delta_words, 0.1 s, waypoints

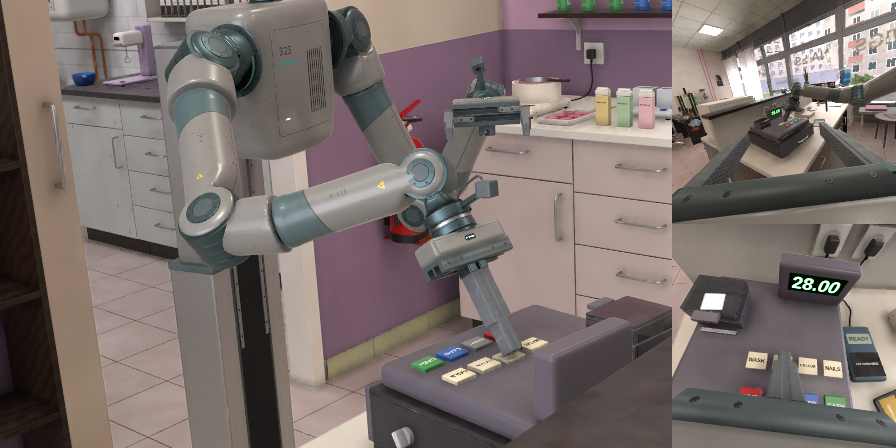R 190 553 1341, 34 82 -45, -80 0 -60, 0. L 250 376 1939, -12 7 -99, -99 0 12, 128. Camera 708, -2 26 96, 100 8 0

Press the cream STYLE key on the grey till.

R left 6 up 20 near 6 tipaway 0 open 1 L near 1
